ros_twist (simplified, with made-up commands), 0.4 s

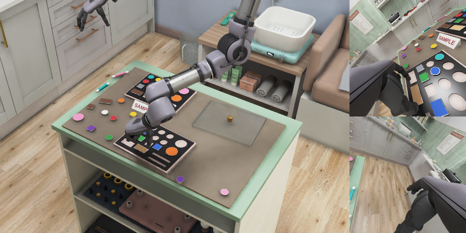R 544 -327 210, 0 0 -100, 100 0 0, 96, tips 15 -12 123, 26 105 124, 5 106 125, -16 106 122, -40 102 103. L 494 303 67, 0 1 -100, -72 70 0, 36, tips 14 -11 124, 24 -81 126, 5 -44 74, -11 -40 66, -27 -38 59. Base. Camera 725 1492 1222, -22 -73 -65, -96 29 0

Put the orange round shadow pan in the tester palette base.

right_twist: {linear: {x: 0.000, y: 0.000, z: 0.000}, angular: {x: 0.00, y: 0.00, z: 0.00}}
right_gripper: {position: 0.096}
right_thumb: {thumb_x: 0.000, thumb_y: 0.000, thumb_z: 0.000}
right_index: {index_x: 0.000, index_y: 0.000, index_z: 0.000}
right_middle: {middle_x: 0.000, middle_y: 0.000, middle_z: 0.000}
right_ring: {ring_x: 0.000, ring_y: 0.000, ring_z: 0.000}
right_little: {little_x: 0.000, little_y: 0.000, little_z: 0.000}
left_twist: {linear: {x: -0.005, y: 0.011, z: 0.187}, angular: {x: 0.00, y: 0.00, z: 0.51}}
left_gripper: {position: 0.036}
left_thumb: {thumb_x: 0.000, thumb_y: 0.000, thumb_z: 0.000}
left_index: {index_x: 0.000, index_y: 0.000, index_z: 0.000}
left_middle: {middle_x: 0.000, middle_y: 0.000, middle_z: 0.000}
left_ring: {ring_x: 0.000, ring_y: 0.000, ring_z: 0.000}
left_little: {little_x: 0.000, little_y: 0.000, little_z: 0.000}
cmd_vel: {linear: {x: 0.000, y: 0.000}, angular: {z: 0.000}}
